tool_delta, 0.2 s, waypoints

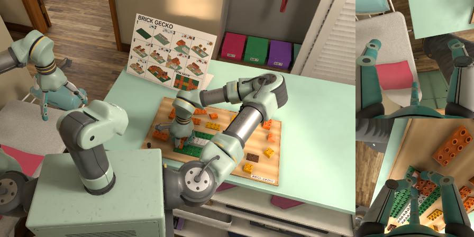R 19 931 662, -8 100 -2, 29 4 96, 18, tips 0 -3 144, 21 10 146, -21 11 146. L -410 735 702, 0 100 0, 100 0 7, 142, tips 0 82 147, 71 -41 147, -71 -41 147. Base. Camera 970, 1 76 65, 100 -2 0

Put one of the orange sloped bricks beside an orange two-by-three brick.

R504504502503496500485t499500500i486498495m514497495 L500500500500500500500 B500500500
